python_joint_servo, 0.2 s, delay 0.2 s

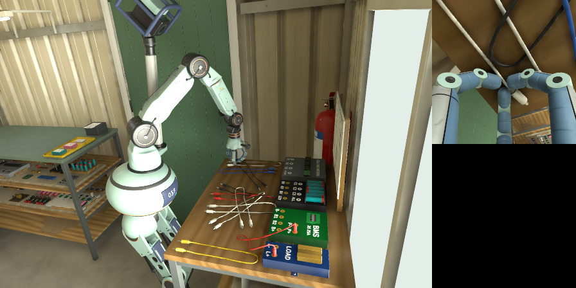R joints -45 38 112 -9 26 -161, 306 333 -1, -1 0 -100, -83 -56 1, 9, tips 0 -13 132, 11 6 133, -11 7 132. Torso joints 299. Base. Camera 714 -1019 711, -33 86 -39, 94 32 -9
arm.servo_j([-0.792, 0.670, 1.948, -0.164, 0.459, -2.802])
arm.gripper.move(0.009)
arm.move_thumb(0.000, -0.013, 0.132)
arm.move_index(0.011, 0.006, 0.133)
arm.move_middle(-0.011, 0.007, 0.132)
torso.move(0.299)
base.move(0.000, 0.000, 0.000)

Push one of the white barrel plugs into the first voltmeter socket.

arm.servo_j([-0.792, 0.671, 1.947, -0.164, 0.459, -2.802])
arm.gripper.move(0.000)
arm.move_thumb(0.000, -0.006, 0.132)
arm.move_index(0.009, 0.005, 0.133)
arm.move_middle(-0.004, 0.003, 0.132)
